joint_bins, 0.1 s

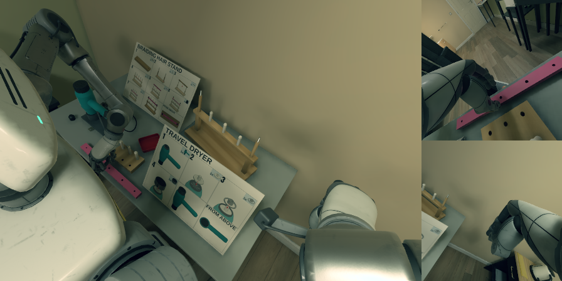R joints 149 127 -104 140 -91 84 -140, 367 -360 481, 23 -10 -97, 97 2 23, 0, tips 23 48 87, 19 51 134, 6 47 80, -11 43 71. L joints 71 73 -118 124 -80 60 54, 233 305 59, 0 -1 -100, 100 6 0, 39, tips 14 -23 134, 26 -78 136, 7 -78 136, -11 -43 71. Torso joints 733. Base. Camera 102 -264 861, 52 34 -78, 66 -75 11

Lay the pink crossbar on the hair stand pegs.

128 128 128 128 128 128 128 0 128 128 128 128 128 128 128 128 128 128 128 128 126 126 128 126 126 127 129 97 128 128 128 128 128 128 128 128 128 128 128 128 128 128 128 128
